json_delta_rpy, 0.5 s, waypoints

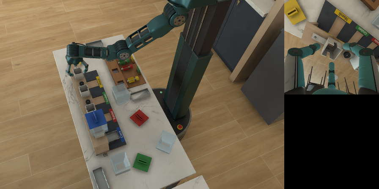R 615 -129 199, 0 1 -100, -2 100 1, 72, tips 0 -44 152, 38 22 153, -39 23 152. Base. Camera 667 850 1347, -26 -49 -83, -92 38 6

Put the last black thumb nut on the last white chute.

{"arm": {"position": {"x": -1.3, "y": -2.7, "z": 18.3}, "rotation": {"roll": 0.0, "pitch": 0.1, "yaw": 0.5}, "grip": 0.44, "thumb": {"thumb_x": 0.0, "thumb_y": 5.0, "thumb_z": 0.0}, "index": {"index_x": -5.0, "index_y": -3.0, "index_z": 0.0}, "middle": {"middle_x": 5.0, "middle_y": -3.0, "middle_z": 0.0}}}
